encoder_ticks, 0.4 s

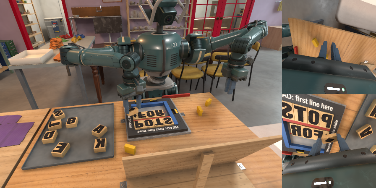R joints 106 50 -97 111 -78 91 33, 421 -202 92, -1 -1 -100, 47 -89 0, 49. L joints 134 58 -124 119 -69 84 -36, 382 260 115, 0 1 -100, 100 2 0, 14. Torso joints 318. Base. Camera 978 -230 482, -86 10 -50, 13 99 -2
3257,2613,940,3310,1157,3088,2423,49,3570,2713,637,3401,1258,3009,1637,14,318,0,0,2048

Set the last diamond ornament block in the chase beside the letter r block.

3240,2442,969,3299,1167,3065,2156,42,3569,2714,636,3401,1258,3009,1637,14,318,0,0,2048
